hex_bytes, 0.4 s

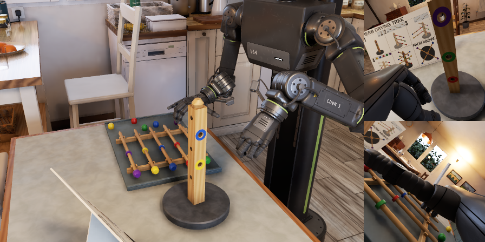R 9 540 1102, -42 87 -27, -73 -50 -47, 53, tips 103 3 28, 17 67 105, 4 69 105, -11 66 102, -29 99 77. L 141 448 743, -29 94 19, 56 0 83, 15, tips 13 -7 104, 17 -32 95, 5 -37 96, -8 -29 83, -19 -33 80. Base. Camera 611, 0 44 90, 100 0 0

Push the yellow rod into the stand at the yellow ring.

8008008008008008009EE653B8D991832A3873A7FFA587887E09E37AE7E38167E48037FA7FF800800800CE6800800800800800800800800800800800800800800800800800800
